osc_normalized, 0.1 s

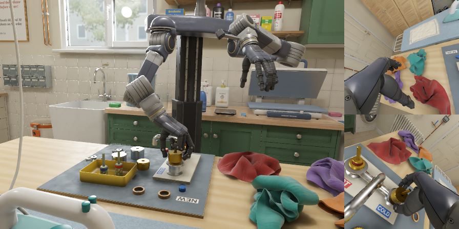R 528 -272 85, 0 -1 -100, 41 91 -1, 49, tips 14 15 124, 23 79 126, 6 78 125, -10 40 66, -21 40 59. L 546 -17 310, 0 0 -100, -100 0 0, 96, tips 15 12 123, 21 -106 124, 4 -106 125, -13 -107 122, -28 -104 102. Base. Camera 1223 -492 352, -94 28 -18, 28 96 3

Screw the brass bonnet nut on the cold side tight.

[0.002, 0.000, -0.003, 0.000, -0.001, 0.309, 0.16, 0.000, -0.013, 0.000, 0.000, 0.000, 0.000, 0.000, 0.006, 0.000, 0.000, 0.000, 0.000, 0.000, 0.000, 0.000, 0.000, 0.000, 0.000, 0.000, 0.000, 0.000, -1.00, 0.000, 0.000, 0.000, 0.000, 0.000, 0.000, 0.000, 0.000, 0.000, 0.000, 0.000, 0.000, 0.000, 0.000, 0.000, 0.000, 0.000, 0.000]
